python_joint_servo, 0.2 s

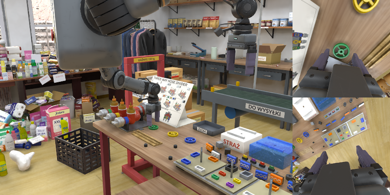R joints 115 15 -113 86 -75 26 160, 529 -78 453, 0 0 -100, 0 -100 0, 94. L joints 20 22 33 48 -25 -75 -68, 446 579 42, 0 0 -100, -81 -59 0, 74. Torso joints 657. Base. Camera -109 -877 606, 32 91 -25, 94 -34 -2
right.servo_j([2.015, 0.253, -1.973, 1.504, -1.318, 0.447, 2.791])
right.gripper.move(0.094)
left.servo_j([0.342, 0.379, 0.570, 0.841, -0.440, -1.307, -1.181])
left.gripper.move(0.074)
torso.move(0.657)
base.move(0.000, 0.000, 0.000)

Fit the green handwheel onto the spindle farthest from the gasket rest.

left.servo_j([0.358, 0.393, 0.541, 0.773, -0.416, -1.255, -1.192])
